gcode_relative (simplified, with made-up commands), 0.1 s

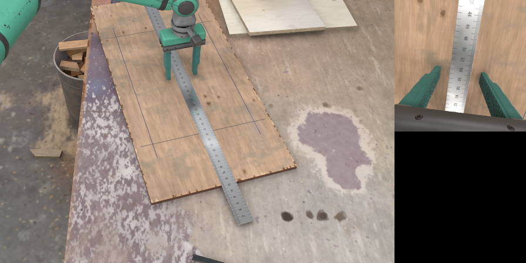R 567 -458 829, 0 0 -100, -25 97 0, 76. Camera -576 -374 1923, 63 -8 -77, -7 -100 5

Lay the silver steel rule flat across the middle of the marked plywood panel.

G91 G1 X-4.1 Y3.9 Z17.8 A0.0 B0.0 C0.0 S95.8
